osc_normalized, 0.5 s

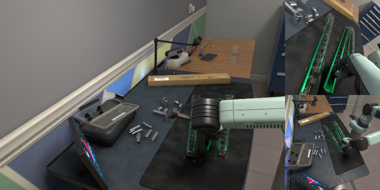R 170 -439 25, -5 1 -100, -96 28 5, 34, tips 15 15 124, 15 86 125, 6 43 74, -10 40 66, -21 39 59. Camera 813 -528 561, -87 -16 -47, -15 99 -5

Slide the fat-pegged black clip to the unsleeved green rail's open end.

[-0.019, 0.010, -0.010, 0.018, 0.038, -0.015, 0.42, 0.000, 0.139, -0.002, 0.007, -0.177, 0.019, 0.000, -0.001, -0.013, 0.000, 0.006, -0.013, -0.001, 0.006, -0.013]
